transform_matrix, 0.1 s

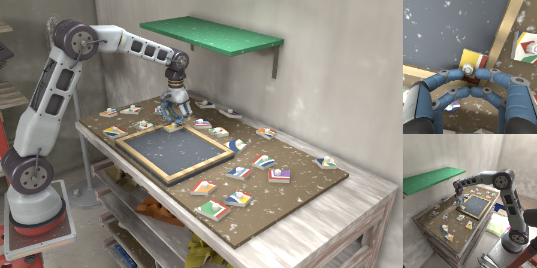R 869 143 57, -1 2 -100, -54 84 2, 18, tips 18 -17 131, 18 17 131, -18 8 130, -18 -8 130. Base. Camera 396 -1129 712, 37 80 -47, 91 -42 0
matrix: -0.843 -0.538 -0.010 0.869 -0.538 0.843 0.016 0.143 0.000 0.019 -1.000 0.057; gripper: 0.018; thumb: 0.018 -0.017 0.131; index: 0.018 0.017 0.131; middle: -0.018 0.008 0.130; ring: -0.018 -0.008 0.130
base: 0.000 0.000 0.000

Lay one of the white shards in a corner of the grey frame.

matrix: -0.894 -0.448 -0.009 0.834 -0.448 0.894 0.017 0.154 0.001 0.019 -1.000 0.076; gripper: 0.030; thumb: 0.018 -0.024 0.131; index: 0.018 0.025 0.131; middle: -0.018 0.019 0.130; ring: -0.018 -0.019 0.130
